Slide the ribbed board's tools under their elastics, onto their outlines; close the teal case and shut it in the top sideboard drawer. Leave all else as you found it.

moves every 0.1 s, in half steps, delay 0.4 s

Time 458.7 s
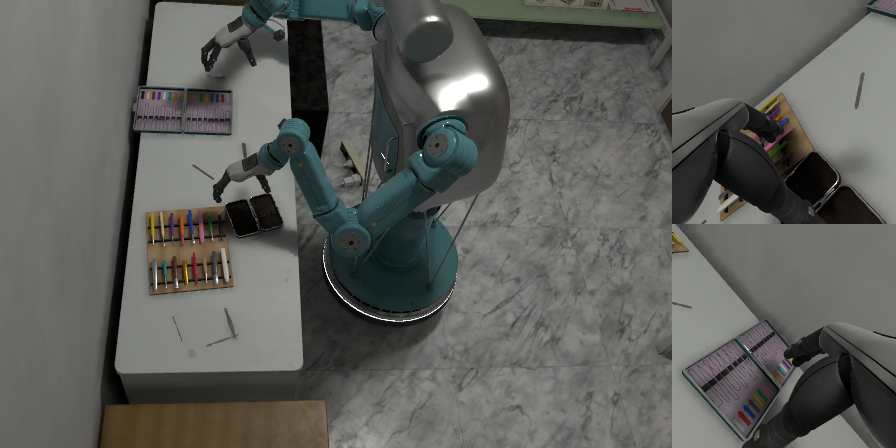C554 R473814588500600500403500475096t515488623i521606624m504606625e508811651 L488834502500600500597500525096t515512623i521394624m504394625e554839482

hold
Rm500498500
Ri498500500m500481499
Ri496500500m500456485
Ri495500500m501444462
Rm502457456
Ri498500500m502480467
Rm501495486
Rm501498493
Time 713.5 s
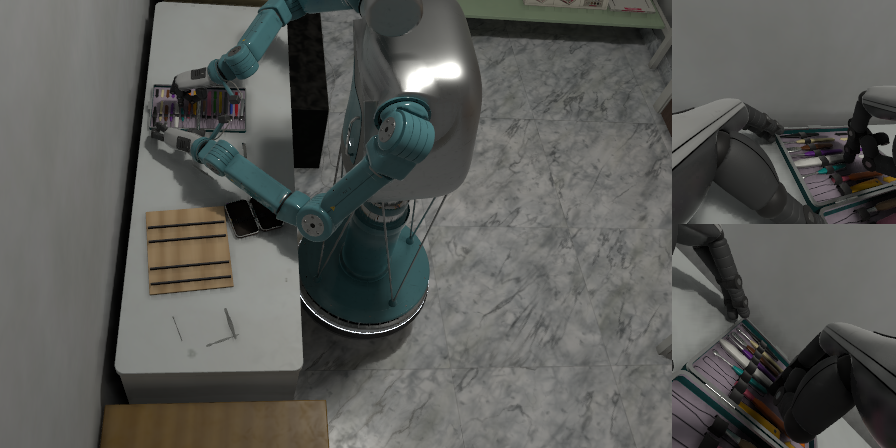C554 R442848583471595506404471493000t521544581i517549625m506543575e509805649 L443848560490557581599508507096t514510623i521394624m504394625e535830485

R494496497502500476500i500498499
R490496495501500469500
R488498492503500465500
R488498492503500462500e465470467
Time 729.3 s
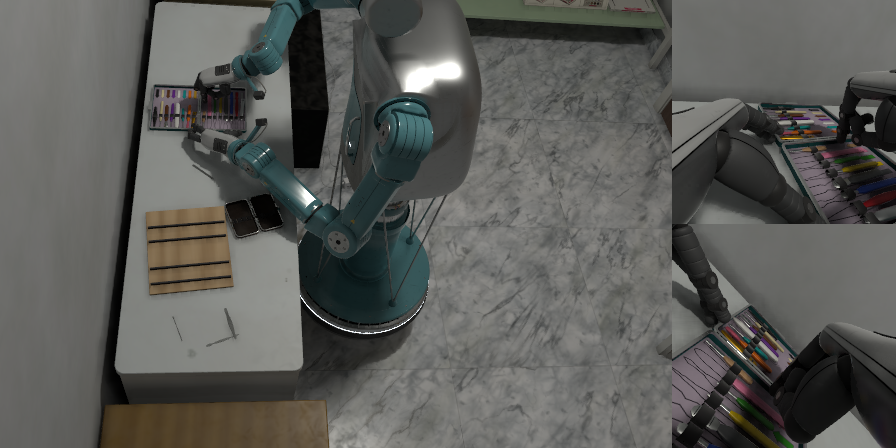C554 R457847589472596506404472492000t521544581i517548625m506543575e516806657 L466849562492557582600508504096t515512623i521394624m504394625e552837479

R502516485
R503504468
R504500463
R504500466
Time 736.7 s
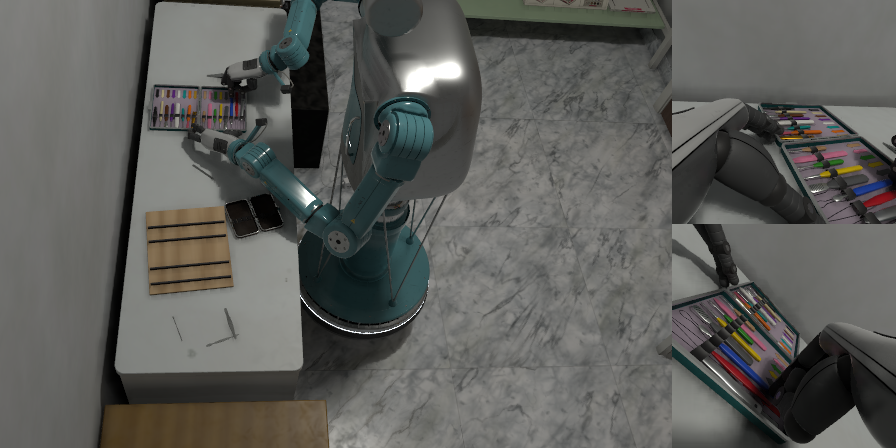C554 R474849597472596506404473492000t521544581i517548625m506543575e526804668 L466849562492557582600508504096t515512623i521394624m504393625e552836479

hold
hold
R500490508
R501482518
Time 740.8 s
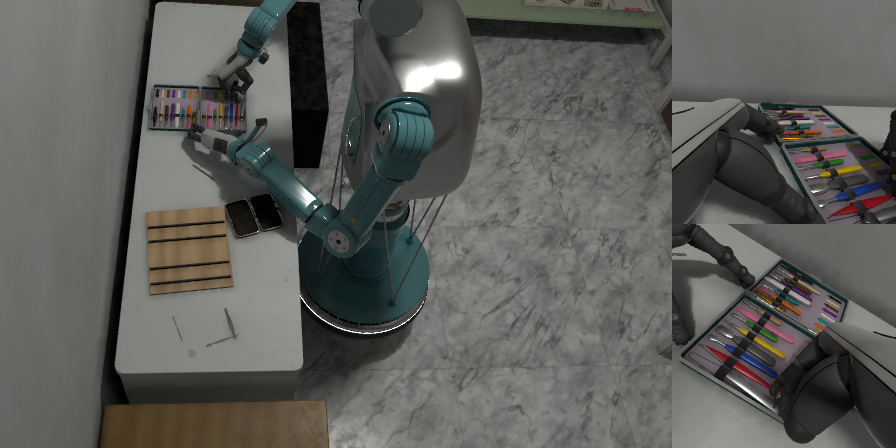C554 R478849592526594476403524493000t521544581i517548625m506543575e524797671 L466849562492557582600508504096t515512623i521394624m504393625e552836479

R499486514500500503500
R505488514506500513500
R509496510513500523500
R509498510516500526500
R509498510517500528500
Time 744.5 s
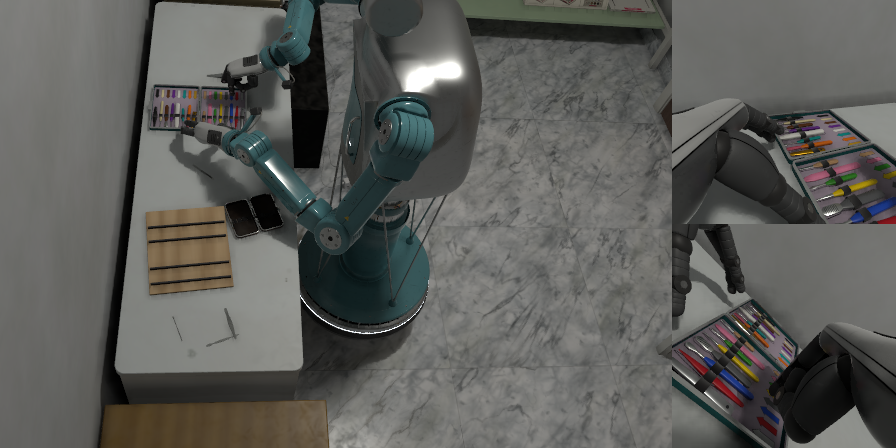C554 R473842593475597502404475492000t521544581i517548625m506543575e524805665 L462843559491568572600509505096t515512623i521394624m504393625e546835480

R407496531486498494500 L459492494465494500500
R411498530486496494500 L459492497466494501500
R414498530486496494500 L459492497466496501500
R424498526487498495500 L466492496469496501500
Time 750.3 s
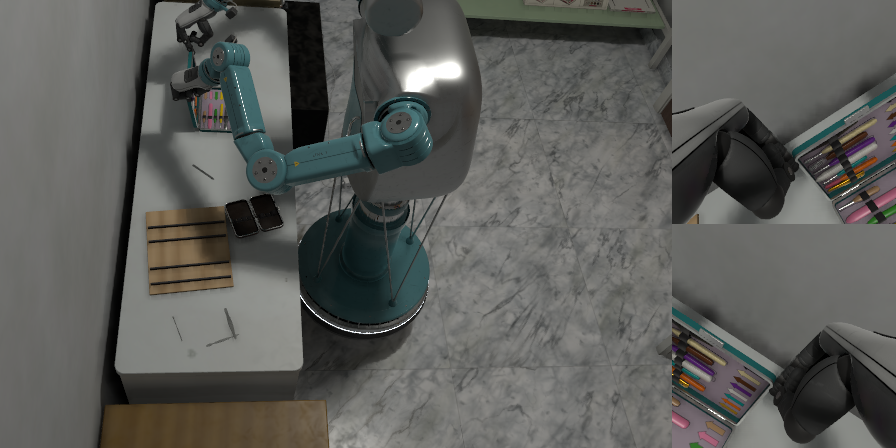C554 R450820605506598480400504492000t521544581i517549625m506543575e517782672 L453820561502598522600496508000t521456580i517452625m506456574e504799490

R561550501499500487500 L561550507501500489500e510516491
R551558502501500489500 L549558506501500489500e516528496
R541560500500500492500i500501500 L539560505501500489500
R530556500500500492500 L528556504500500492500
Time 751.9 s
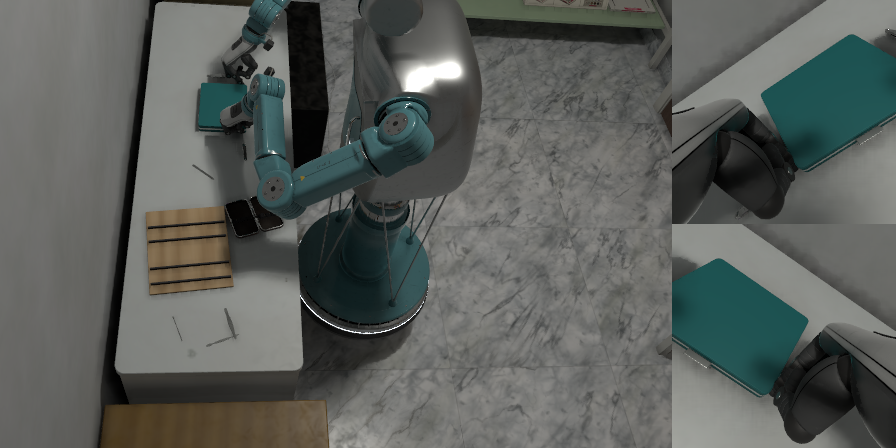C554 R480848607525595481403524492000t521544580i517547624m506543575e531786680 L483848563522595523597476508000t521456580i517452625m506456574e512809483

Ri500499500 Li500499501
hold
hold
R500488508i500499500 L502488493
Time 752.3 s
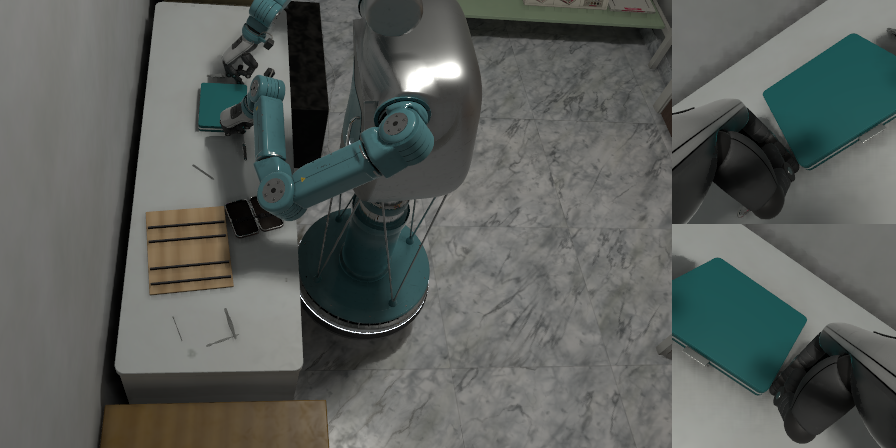C554 R480848608525595481403524492000t521544581i517550625m506543575e532785680 L483848562522595523597476508000t521456580i517453624m506456574e512809482

R501474516 L503474486
R508460515 L508458485
R514450512 L515450487e486478491
R514448512 L517450489
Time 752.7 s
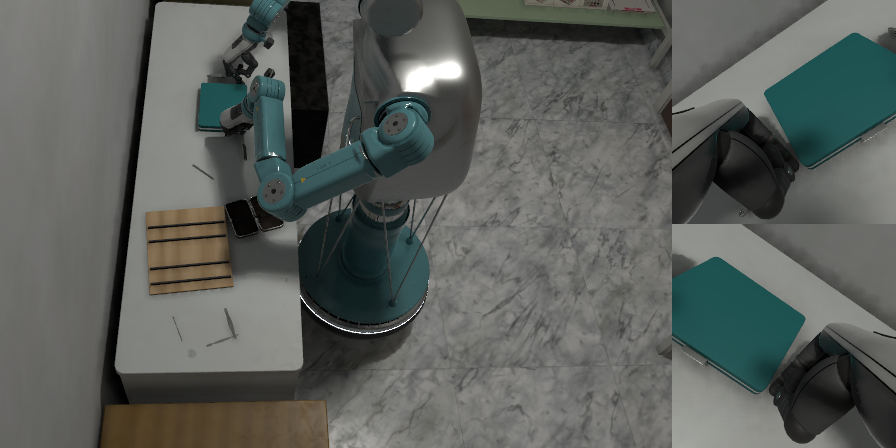C554 R480848609525595481403524492000t521544581i517548625m506543575e532785680 L483848562522595523597476508000t521456580i517452625m506456574e512809482

R512454510 L515454492
R508474506 L510472496
R503492503
hold
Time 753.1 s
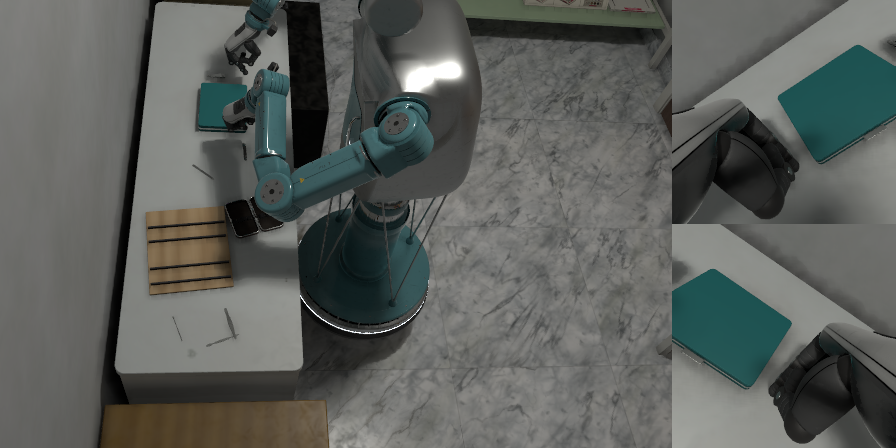C554 R481839612525595481403524492000t521544581i517547624m506543575e535780683 L486839559522595523597476508000t521456580i517452625m506456574e511806479

R500500500
Ri500502501
Rt500501507i499510503m500500504
Rt498493527i497528505m499502520
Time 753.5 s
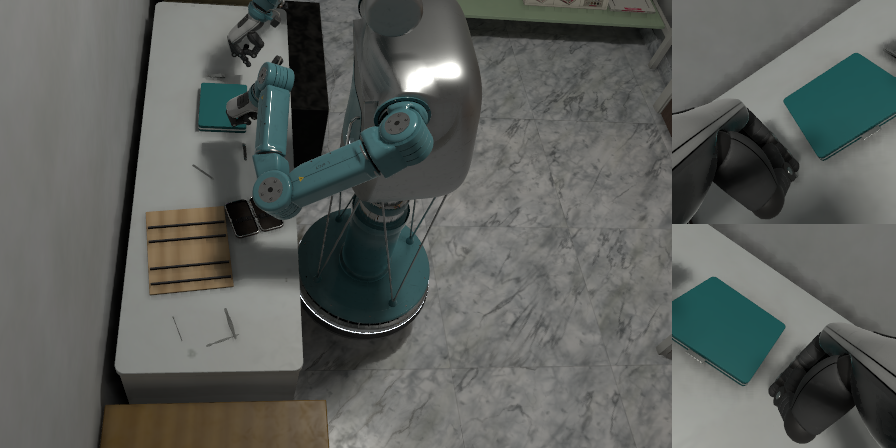C554 R483834613525595481403524492000t521544581i517547624m506543575e537777684 L487834558522595523597476508000t521456580i517452625m506456574e509804479

Rt496470542i501540503m498522542
Rt495447535i503547498m498555545
Rt496452518i503531497m499554530
Rt498469502i502522495m500538510
Rt499487498i503510497m500520500
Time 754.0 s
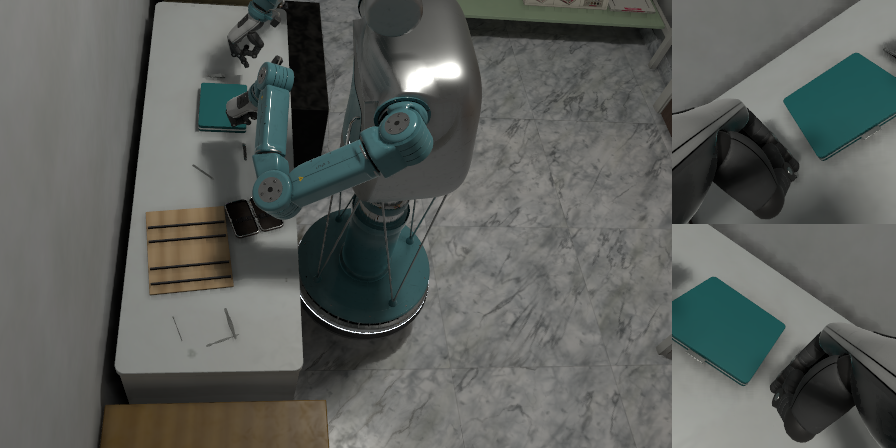C554 R483834613525595481403524492000t521545584i517552626m506543577e537777684 L487834558522595523597476508000t521456580i517452625m506456574e509804479

hold
hold
B499501500
B492503499
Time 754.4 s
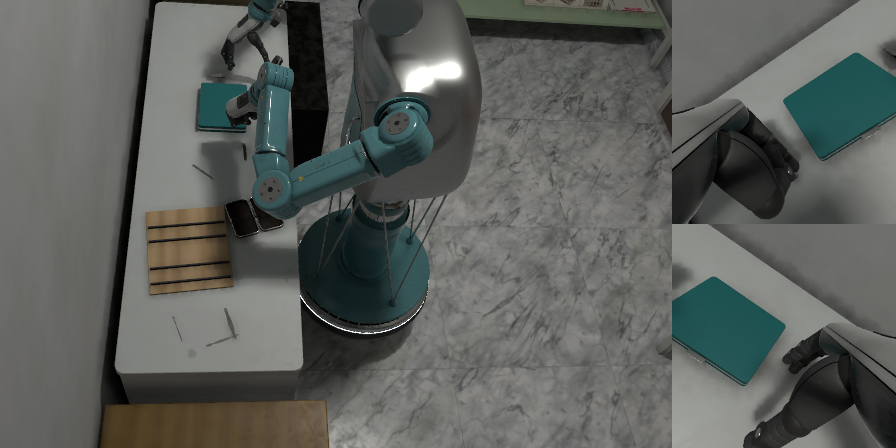C554 R483834613525595481403524492091t515493624i519601626m504596626e537777684 L487834558522595523597476508000t521456580i517452625m506456574e509804479

B481507499
B470511498
B460515497
B452518497
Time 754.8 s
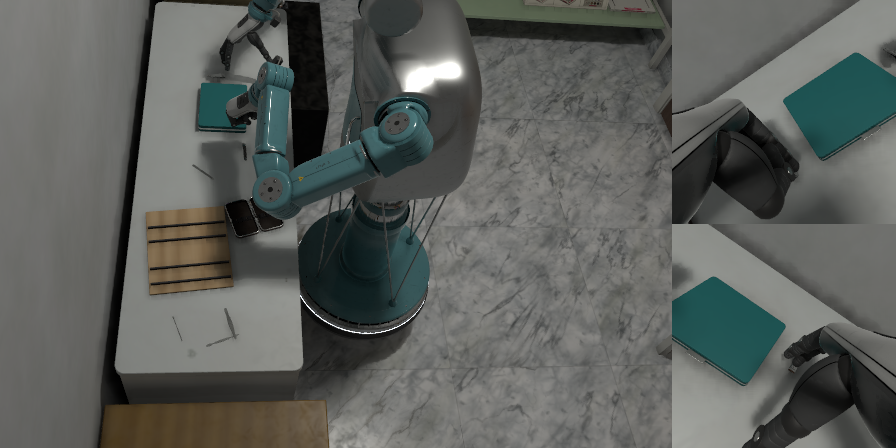C554 R483834613525595481403524492096t515488623i521606624m504606625e537777684 L488834558522595523597476508000t521456580i517452625m506456574e509804479

B446520497
B443521496
B442521496
B443521496
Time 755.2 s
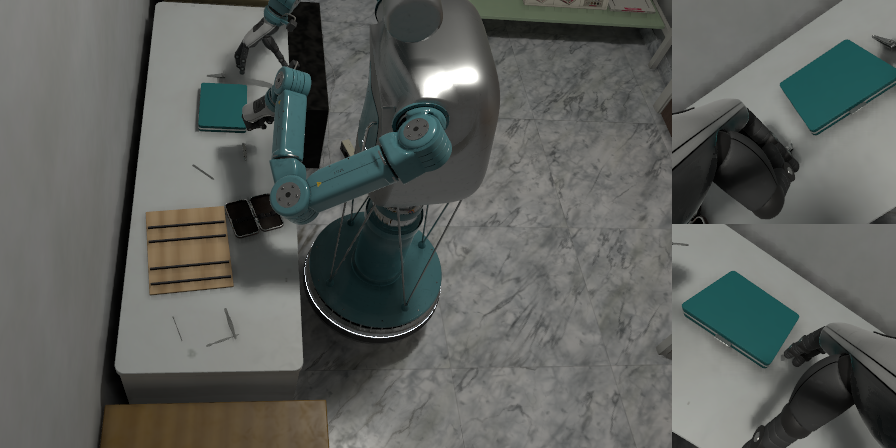C554 R493834611525595481403524493096t515488623i521606624m504606625e551777681 L497834556522595523597476507000t521456580i517452625m506456574e521804476

B447520497
B453518497
B460515497
B469511498
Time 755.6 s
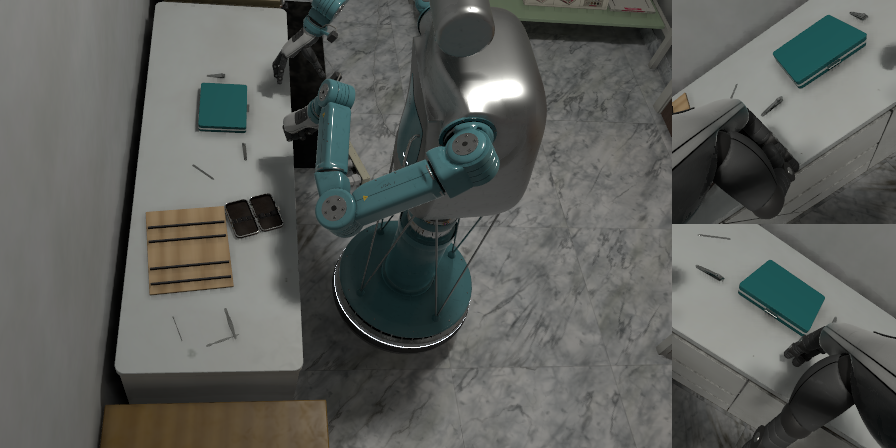C554 R523834604525595481403524494096t515488623i521606624m504606625e578777674 L526834549522595522597476506000t521456580i517452625m506456574e547804470

B480507499
B491503500
hold
hold
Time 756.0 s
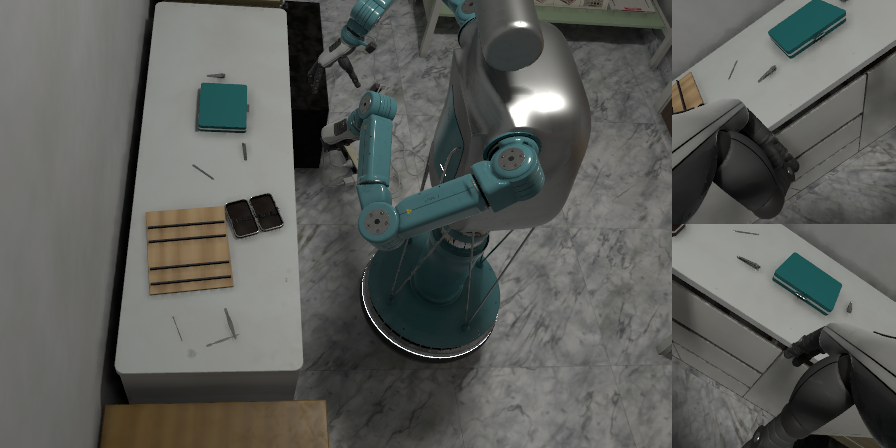C554 R546834598524595480403524495096t515488623i521606624m504606625e602777668 L549834543522595522597476505000t521456580i517452625m506456574e568804463

hold
hold
hold
hold
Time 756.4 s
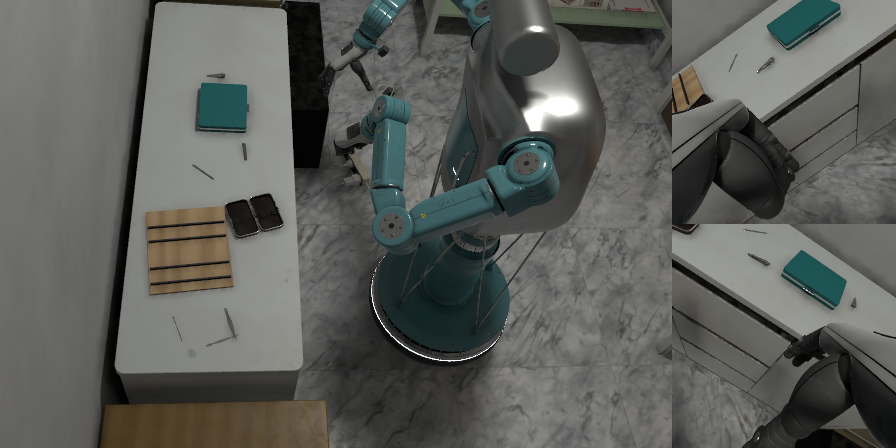C554 R551834596524595480403524495096t515488623i521606624m504606625e608777666 L554834541523595522597476505000t521456580i517452625m506456574e574804462

hold
hold
hold
hold
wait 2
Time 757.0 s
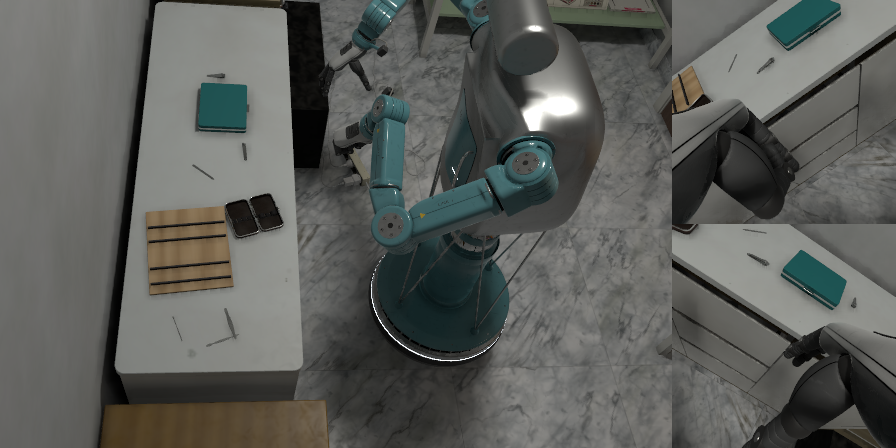C554 R551834596525595480403524495096t515488623i521606624m504606625e607777666 L554834541523595522597476505000t521456580i517452625m506456574e573804462

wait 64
R493512495501500513500t500510501i500490501m500494500
R488522490503502524500t500515501i500484501m500489500
R485528487503502533500t500515501i500485501m500488500
R482532484504502537500t500512500i500487500m500488500
R481536482504502540500t500513500i500487500m500488500
R482536481503502538500t500512500i500489500m500488500
R481534482503502538500t500506500i500495500m500488500
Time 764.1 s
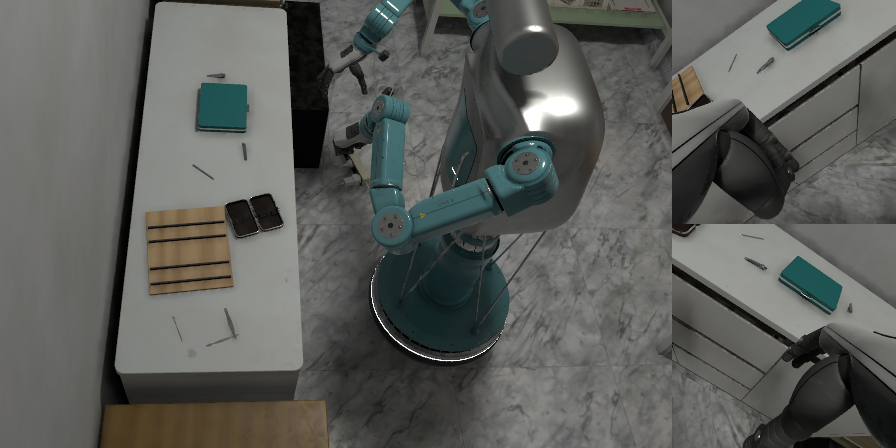C554 R549836596516597481401516496088t515496624i521597625m504601625e608778666 L554834541523595522597476505000t521456580i517452625m506456574e574804462

R481536485504502540500t500504500i500497500m500495500
R482536484504502540500t500502500m500495500
R481536482505502538500t500504500i500496500m500499500
R480536484505502538500t501515498i500489499m500495499
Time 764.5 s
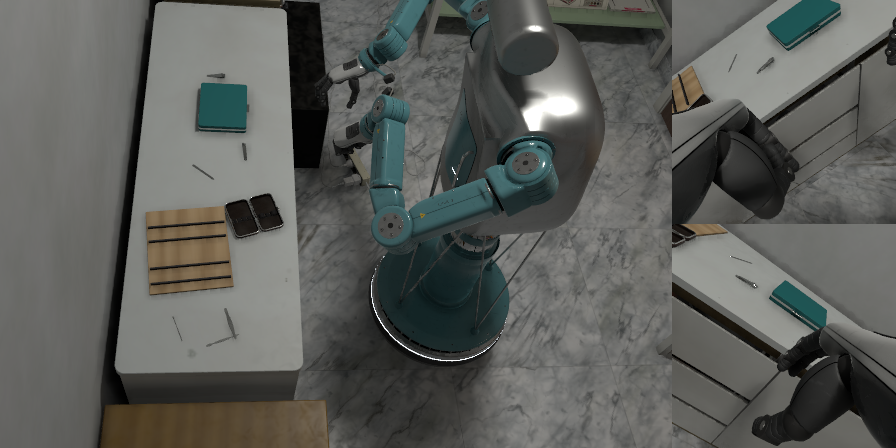C554 R545844592488598483401488497057t515512624i521580625m504586625e608785664 L554834541523595522597476505000t521456580i517452625m506456574e574804462

R480538484504502540500t500502500i500498500m500499500e503560468
R481538482504502540500t500498500i500503500m500499500
R481536482504502540500
R481538482504502540500
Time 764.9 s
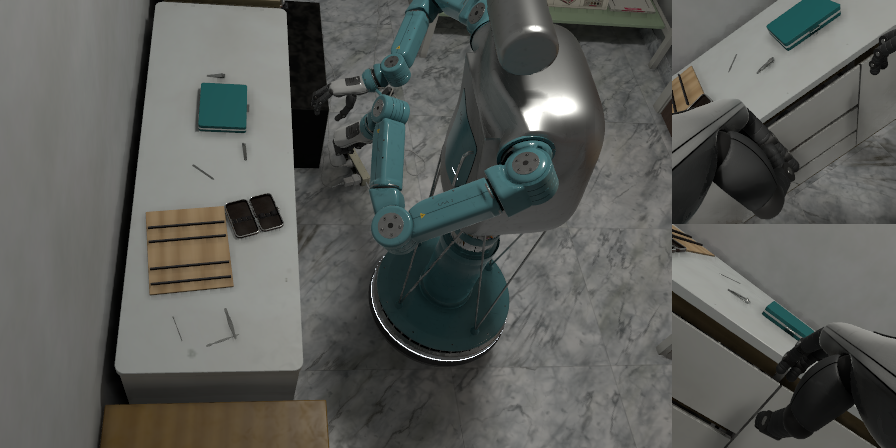C554 R540852588461591486408461498048t515516624i521577625m504579625e609797660 L554834541523595522597476505000t521456580i517452625m506456574e574804462

R480540484505502538500t500498500
R480538484505502538500
R480536484504502537500
R484532485503502533500
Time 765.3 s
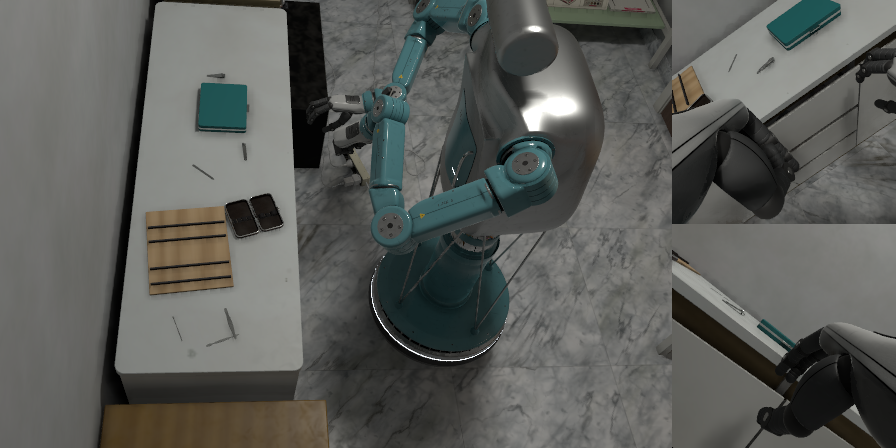C554 R534859585436576489423436499044t515518624i521576625m504577625e611810652 L554834541523595522597476505000t521456580i517452625m506456574e573804462

R486524488503500524500
R493514493501500513500
hold
hold
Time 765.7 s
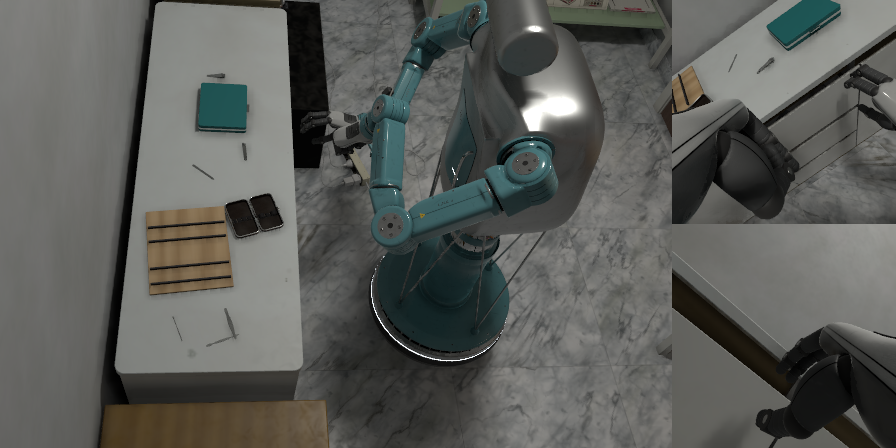C554 R529867581417555492445417497046t515517624i521577625m504577625e611822641 L554834541523595522597476505000t521456580i517452625m506456574e573804462

hold
hold
hold
R499500501
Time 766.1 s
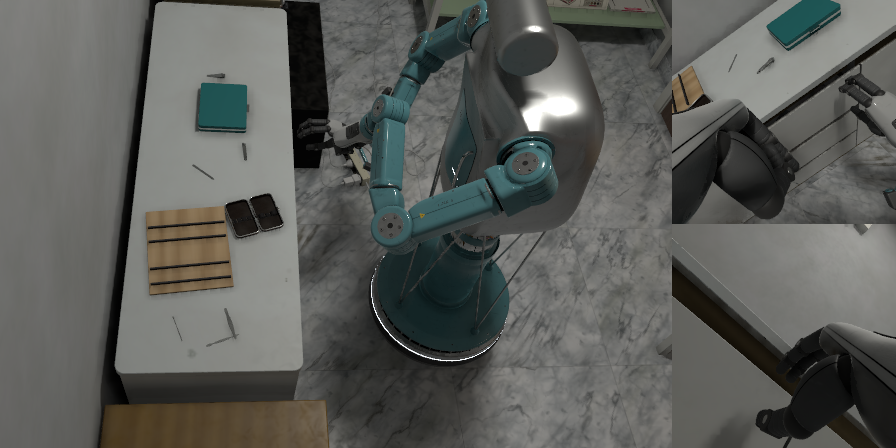C554 R527870579411545493455411497046t515517624i521577625m504577625e609827634 L554834541523595522597476505000t521456580i517452625m506456574e573804462

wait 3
R482500498
R465502497e477498486
R459504497
R463504498
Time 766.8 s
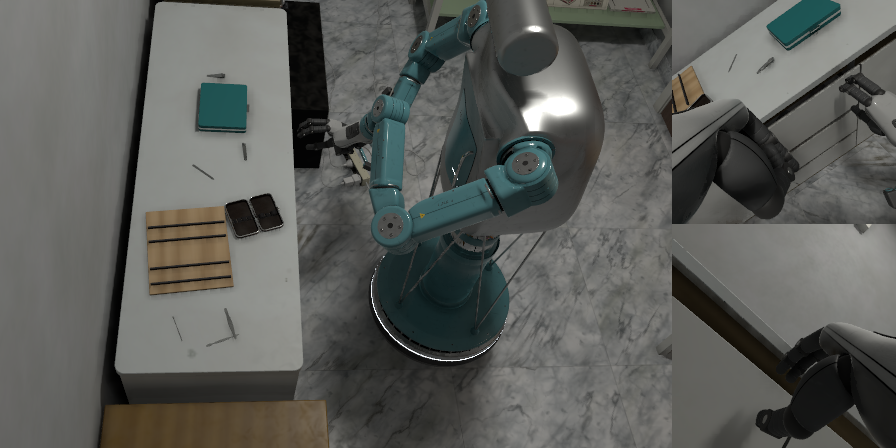C554 R527870580411545493455411497046t515517624i521577625m504577625e609826634 L554834541523595522597476505000t521456580i517452625m506456574e573804462

R472506499
R477504499
R477506499501500499500m500503501
R475510499m500504501
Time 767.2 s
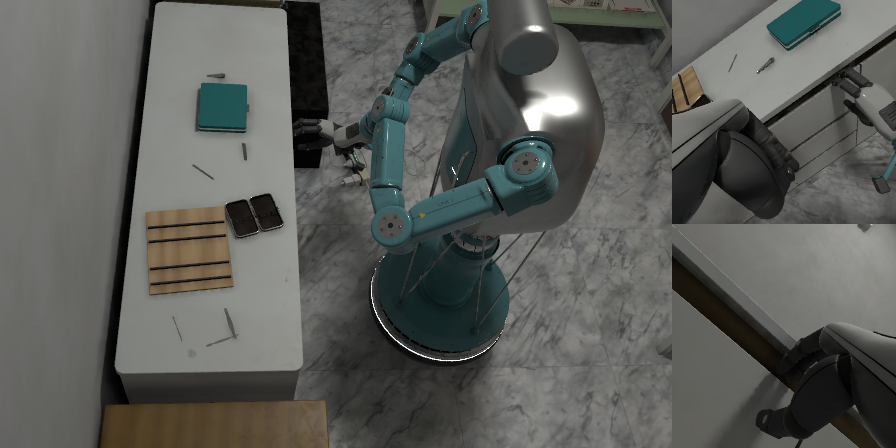C554 R520870579411545493455411497046t515517624i521577625m504577625e606826632 L554834541523595522597476505000t521456580i517452625m506456574e574804462

R476516500
R476520500m501505502
R479520500
R482520501
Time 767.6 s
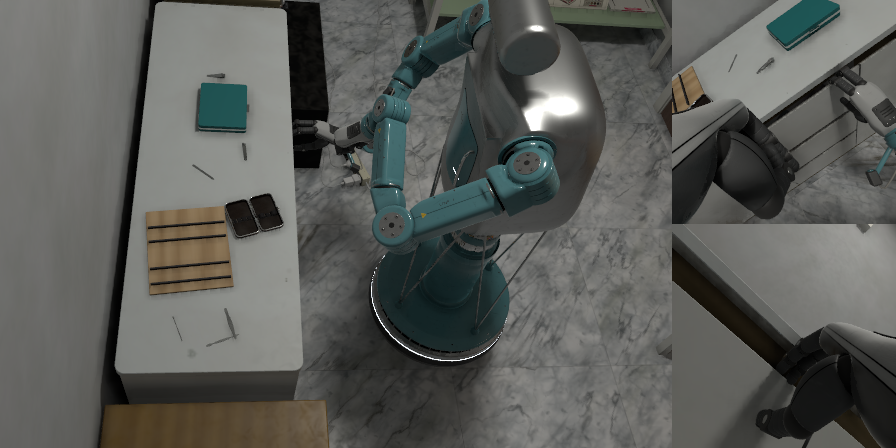C554 R518871579410543493457410497045t515517624i521577625m504575624e604827629 L555834541522595522597476505000t521456580i517452625m506456574e574804462

R490514501i500496500
R504502502i500495500m500499500
R508502500i500494500m500498500
R511504501i499493500m500497499
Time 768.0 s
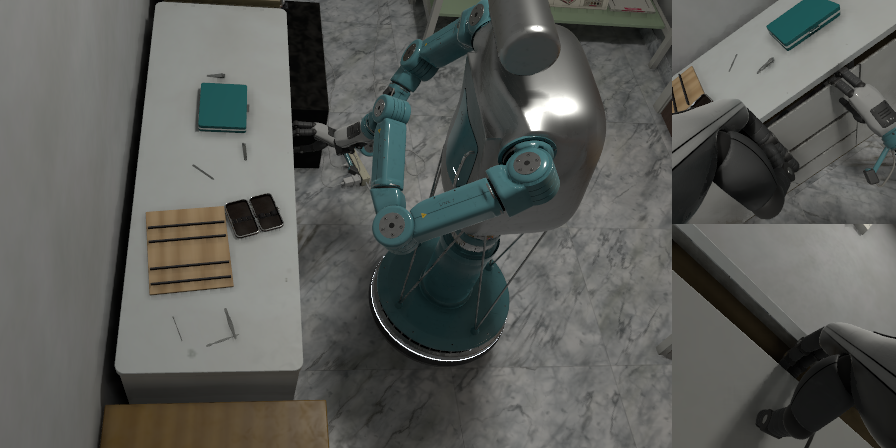C554 R516874579410543493457410497049t515517624i521581625m504580626e603828626 L554834541523595522597476505000t521456580i517452625m506456574e574804462

R517504501
R521504502i499492499m499496498
R527502503i500491499m499495498
R532502503i500491499m499494498
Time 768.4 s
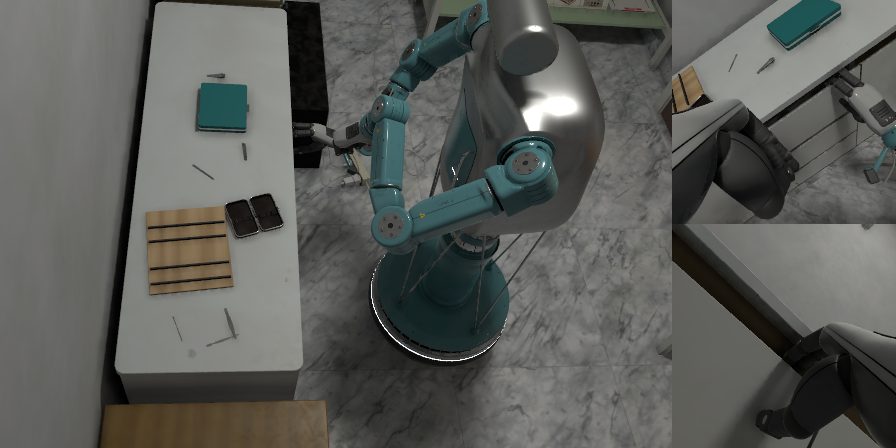C554 R516874579411545493455411497050t515516624i522581626m505581627e603828626 L554834541523595522597476505000t521456580i517452625m506456574e573804462

R544504503i500492499
R555504504m500495499
R569504504i500493499
R582504506
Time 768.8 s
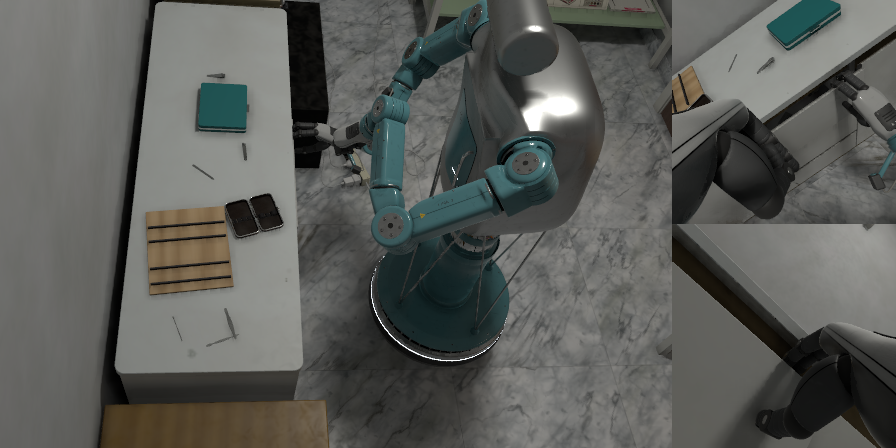C554 R520874579411546493454411497048t515516624i521579626m504579625e605828628 L554834541523595522597476505000t521456580i517452625m506456574e574804462

R587506507e537496523
R590506507e535496520
R590504507
R590504507
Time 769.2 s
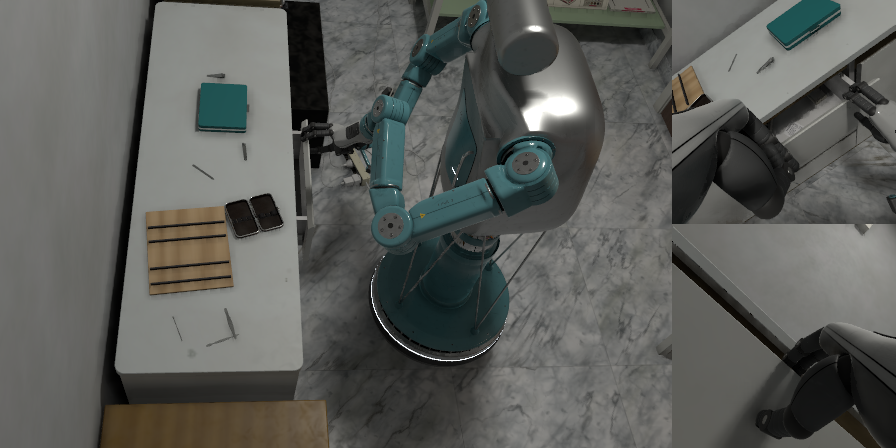C554 R532874580411546493454411497046t515516624i521577625m504578625e610828632 L554834541523595522597476505000t521456580i517452625m506456574e574804462

R589504505i499493499m501496499
R586504505
R579504506
R571504506i500494500
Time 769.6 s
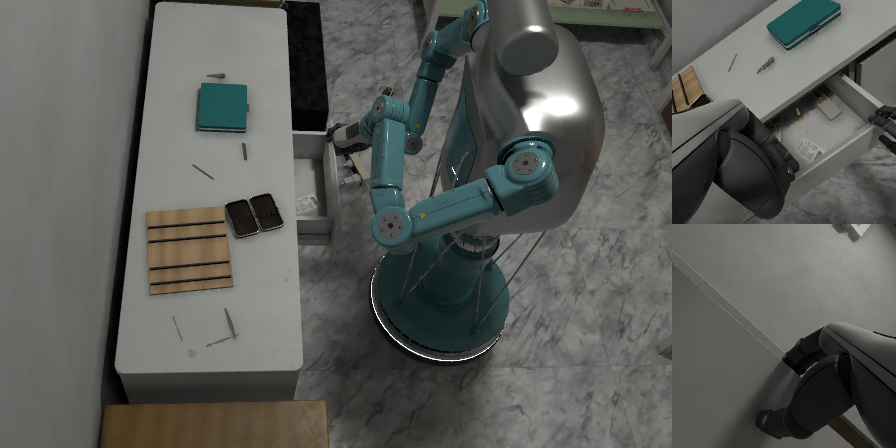C554 R550874581411546493454411497046t515516624i521577625m504577625e618827637 L554834541523595522597476505000t521456580i517452625m506456574e574804462

R558504504
R544504503
R531504501500500500500
R523504501i499495499
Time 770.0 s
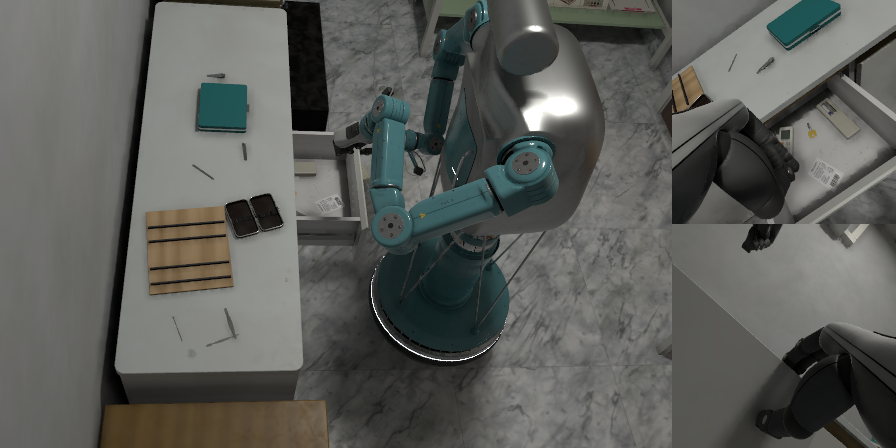C554 R566874583411546493455411497046t515516624i521577625m505577625e626826640 L554834541523595522597476505000t521456580i517452625m506456574e574804462

hold
R508504500m499497499
Rm499497500
Ri500496500
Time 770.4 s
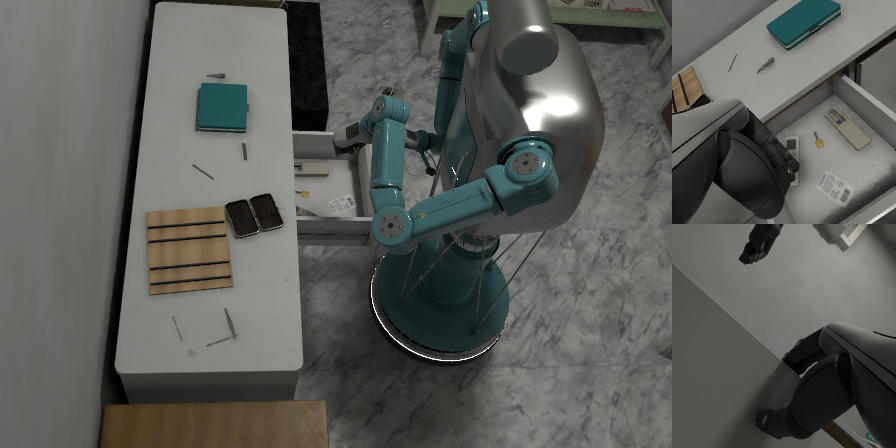C554 R574874583411545493455411497045t515516624i521576626m505577625e631826641 L554834541523595522597476505000t521456580i517452625m506456574e574804462

hold
R501496501
R499486501
R500476500i501497499m500498499
R503466500i501500499m500501500
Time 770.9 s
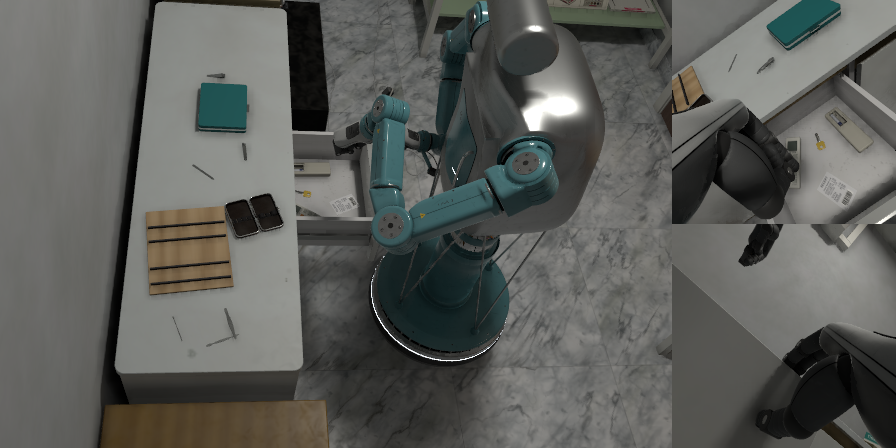C554 R575874583411545493455411497046t515516624i520577625m504577625e631826640 L554834541523595522597476505000t521456580i517452625m506456574e574804462

R500450500501500489500i500504500m500503500
R494436500502500476500e491454549
R480434499503500468500e482450549
R463444498502500466500
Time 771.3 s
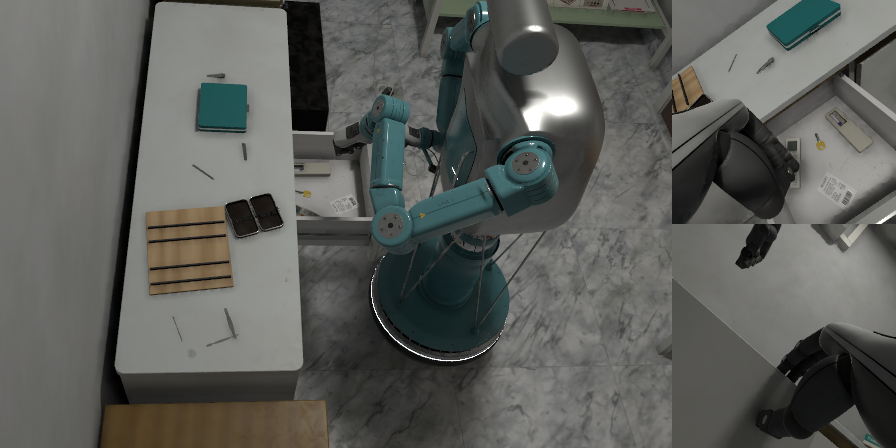C554 R575870583411546493454411496042t515516624i521572625m504574625e631824642 L554834541523595522597476505000t521456580i517452625m506456574e574804462

R439466496502500466500i500501500
R420486495502500466500
R408496494502500466500
R405496494503500465500e438488500
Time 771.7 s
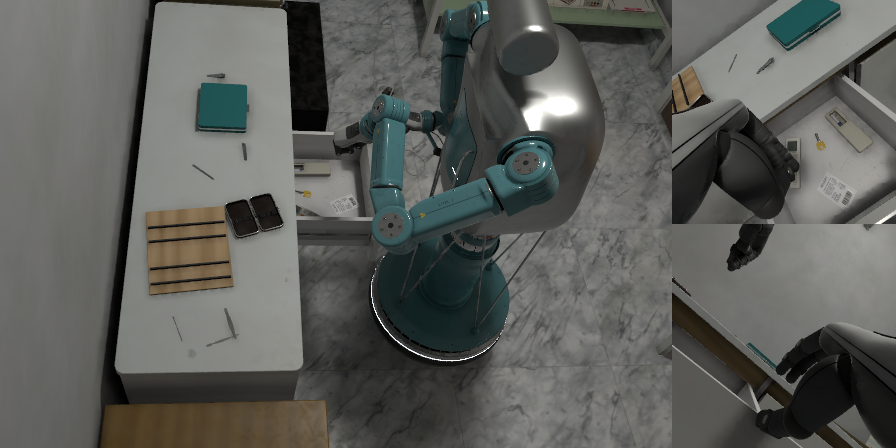C554 R573858583422562494438422495045t515516624i521576625m504577625e629816651 L554834541523595522597476505000t521456580i517452625m506456574e574804462

R415490496502500463500
R431482498500500462500
R453474502496498463500
R469470504493498463500
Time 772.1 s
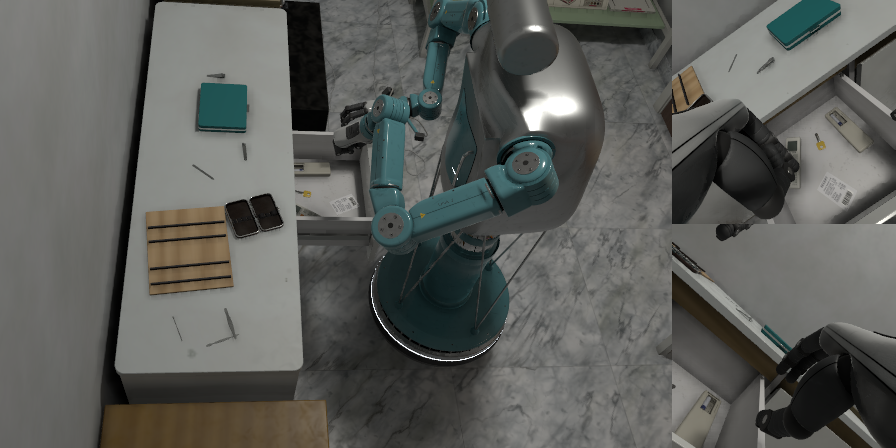C554 R556856582440580496420440494046t515516624i521577625m504577625e621811654 L554834541523595522597476505000t521456580i517452625m506456574e574804462

R477466507493500463500
R483460508493500463500
R488458508492498464500
R492460510493498466500
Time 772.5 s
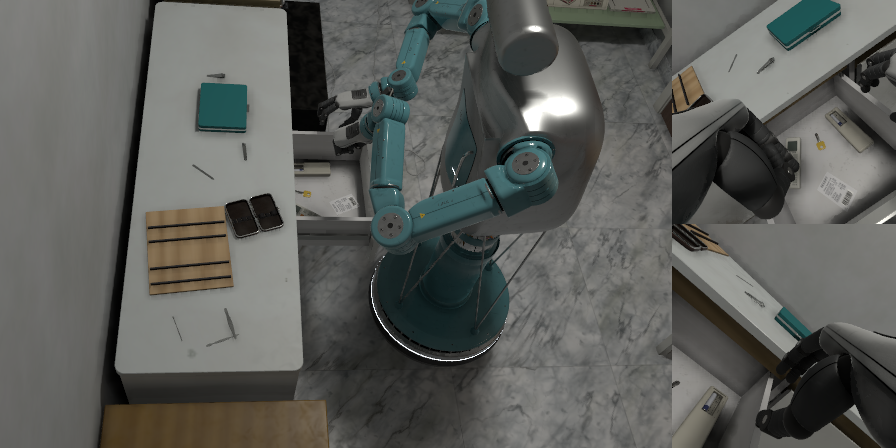C554 R544852581461592495408461493046t515516624i521577625m504577625e609806655 L554834541523595522597476505000t521456580i517452625m506456574e573804462

R492460510495500464500e469460504
R491460508493500463500
R491464508493498469500
R494472505494498476500
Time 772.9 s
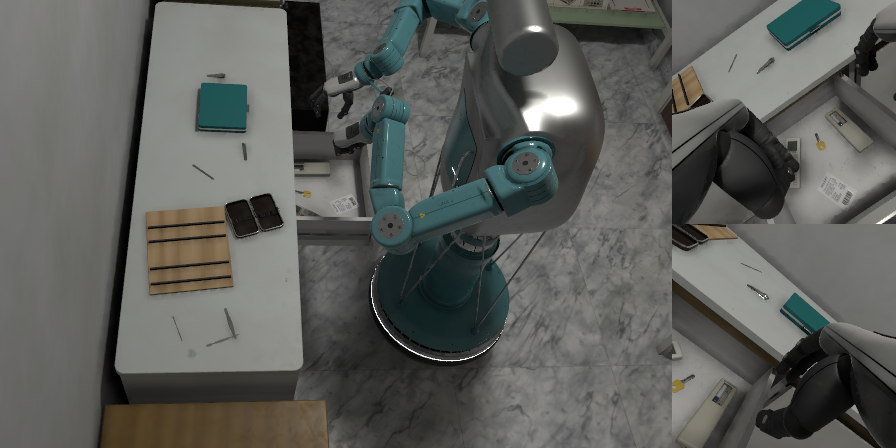C554 R541843583490599490401489494046t515516624i521577625m504577625e602798657 L554834541523595522597476505000t521456580i517452625m506456574e573804462

R497484503498500486500
hold
hold
hold
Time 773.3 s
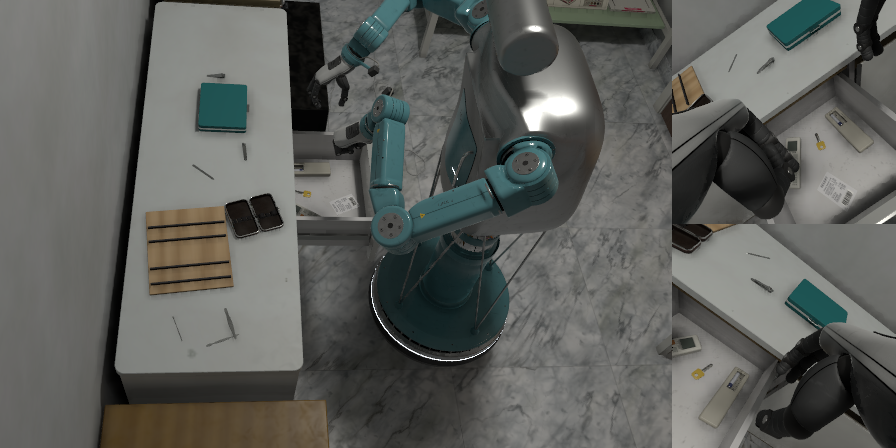C554 R540835585514598485401513493046t515516624i521577625m504577625e596791657 L554834541523595522597476505000t521456580i517452625m506456574e573804462

Rt505502501i501504500m500501501
Rt528515499i502520499m500513503
Rt549538487i503541491m500539500
Rt549558469i505557476m501560488
Rt523568456i504546474m501559476
Rt495556460i502522484m501538477
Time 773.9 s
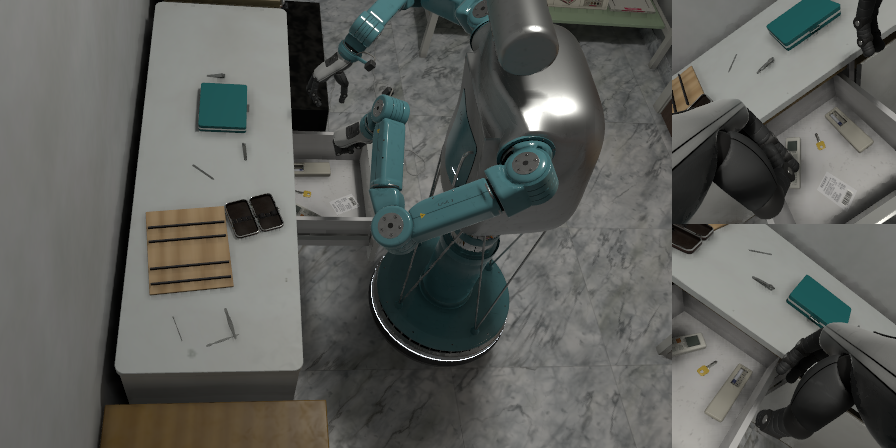C554 R540834585518597485402517493046t515516624i521577625m504577625e594790656 L554834541523595522597476505000t521456580i517452625m506456574e574804462

Rt485533476i501507493
Rt491511492i499497503m500504496
Rt496495505i494478517m499484512
Rt493479513i490444528m499430519
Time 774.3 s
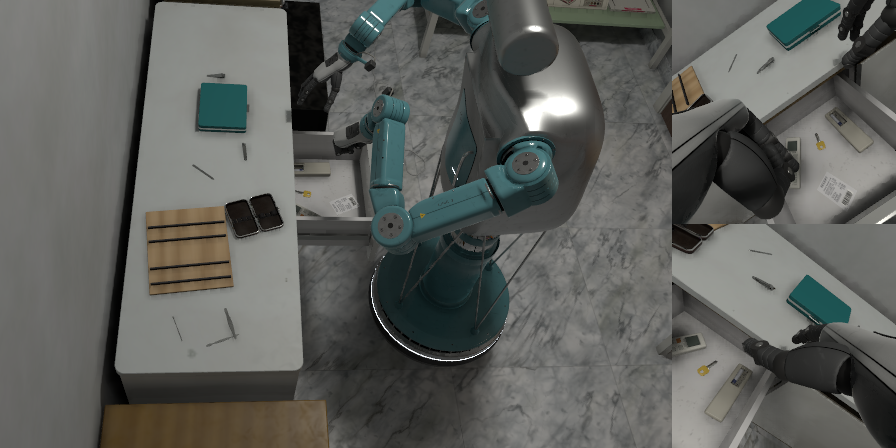C554 R540834585518597485402517493050t573570598i526634607m504635618e594790656 L554834541523595522597476505000t521456580i517452625m506456574e573804462

Rt482465513i493421521m501399488
Rt470456502i497430507m502414460
Rt470462496i500458497m503458455
Rt480474493i500484497m501491477
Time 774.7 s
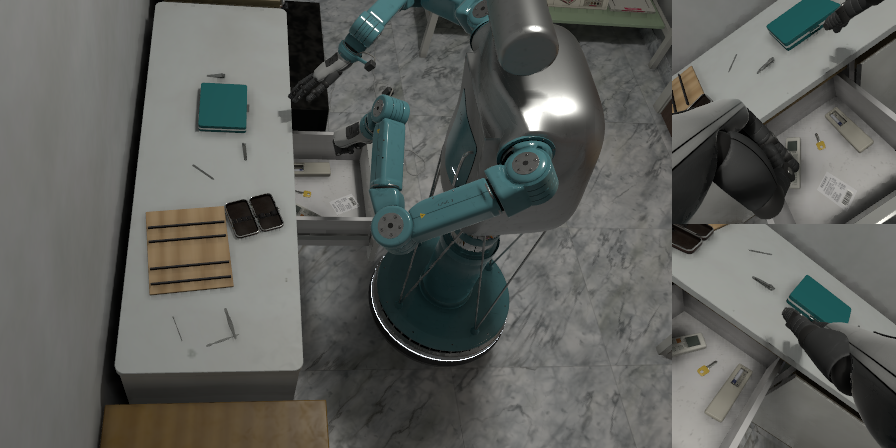C554 R540834585518597485402517493026t560601576i525635606m504648607e594790656 L554834541523595522597476505000t521456580i517452625m506456574e573804462

Rt488487497i500495499m501498493
Rt495496496i500496499m500500495
Rt497498498 B501497500
Ri500498499 B502488501
